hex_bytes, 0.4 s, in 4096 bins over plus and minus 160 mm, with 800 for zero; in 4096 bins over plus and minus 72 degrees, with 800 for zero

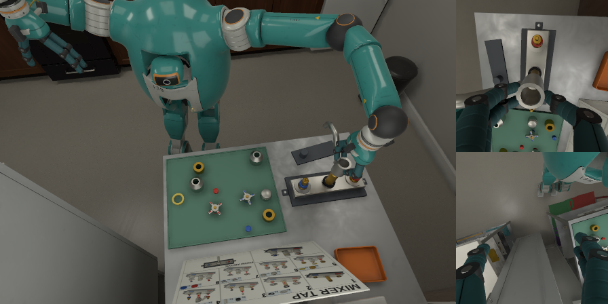R -484 489 572, 0 100 0, 99 0 -13, 126, tips 0 -75 146, 12 74 147, -12 74 147. L 338 688 357, -1 100 9, 15 9 -98, 32, tips 0 24 144, 12 -26 147, -12 -25 146. Base. Camera 877, -1 86 50, 100 1 0

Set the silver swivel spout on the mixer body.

80080080080080080000080080080080080080080080080080780A86E80B7FD7F0DBF800800800800800800800800800800800800
